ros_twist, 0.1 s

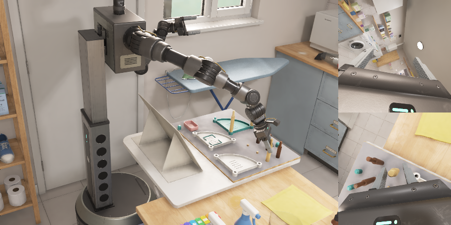R 540 -789 992, 34 -37 -86, -75 -66 0, 44. L 521 -29 1398, 76 -62 20, -46 -29 84, 110. Base. Camera -622 -1909 2010, 41 77 -48, 89 -44 4

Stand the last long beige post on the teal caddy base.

right_twist: {linear: {x: -0.004, y: 0.008, z: -0.002}, angular: {x: 0.00, y: 0.00, z: 0.00}}
right_gripper: {position: 0.044}
left_twist: {linear: {x: 0.000, y: 0.000, z: 0.000}, angular: {x: 0.00, y: 0.00, z: 0.00}}
left_gripper: {position: 0.110}
cmd_vel: {linear: {x: 0.000, y: 0.000}, angular: {z: 0.00}}
